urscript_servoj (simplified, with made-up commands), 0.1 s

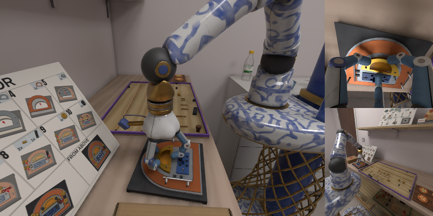R joints -57 48 -29 88 27 54 133, 470 311 28, -3 -2 -100, -42 -91 3, 42, tips 0 -27 131, 26 13 132, -27 15 133. Torso joints 550. Base. Camera 451 669 348, 5 -90 -42, -100 -6 1
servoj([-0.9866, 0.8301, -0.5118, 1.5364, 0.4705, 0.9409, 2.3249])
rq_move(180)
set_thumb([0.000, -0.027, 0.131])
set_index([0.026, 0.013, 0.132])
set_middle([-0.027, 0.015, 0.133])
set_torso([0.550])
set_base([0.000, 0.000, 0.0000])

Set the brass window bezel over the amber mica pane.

servoj([-0.9891, 0.8302, -0.5122, 1.5401, 0.4722, 0.9376, 2.3293])
rq_move(206)
set_thumb([0.000, -0.028, 0.132])
set_index([0.021, 0.013, 0.131])
set_middle([-0.022, 0.013, 0.131])
set_base([0.000, 0.000, -0.0002])
